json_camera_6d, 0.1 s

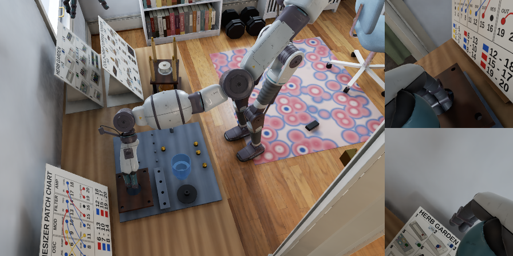R -437 -501 1250, 0 60 80, -91 33 -24, 119, tips 21 -14 152, 30 130 154, 6 130 155. L -249 200 1223, 1 63 78, -22 -76 61, 51, tips 22 -23 153, 33 -95 154, 10 -94 154. Base. Camera 1162, -1 -60 -80
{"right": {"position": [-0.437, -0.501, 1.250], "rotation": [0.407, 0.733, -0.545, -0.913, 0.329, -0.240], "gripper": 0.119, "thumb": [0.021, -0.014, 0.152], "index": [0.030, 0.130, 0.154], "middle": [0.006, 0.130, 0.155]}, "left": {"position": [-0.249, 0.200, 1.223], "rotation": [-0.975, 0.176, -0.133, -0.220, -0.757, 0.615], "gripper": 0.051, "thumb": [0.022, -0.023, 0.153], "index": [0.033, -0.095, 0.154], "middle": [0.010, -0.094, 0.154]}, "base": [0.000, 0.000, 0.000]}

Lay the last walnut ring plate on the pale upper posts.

{"right": {"position": [-0.437, -0.501, 1.251], "rotation": [0.407, 0.733, -0.545, -0.913, 0.329, -0.240], "gripper": 0.119, "thumb": [0.021, -0.014, 0.152], "index": [0.030, 0.130, 0.154], "middle": [0.006, 0.130, 0.155]}, "left": {"position": [-0.248, 0.191, 1.212], "rotation": [-0.975, 0.178, -0.130, -0.221, -0.757, 0.615], "gripper": 0.037, "thumb": [0.024, -0.050, 0.147], "index": [0.032, -0.082, 0.152], "middle": [0.009, -0.080, 0.150]}, "base": [0.000, 0.000, 0.000]}
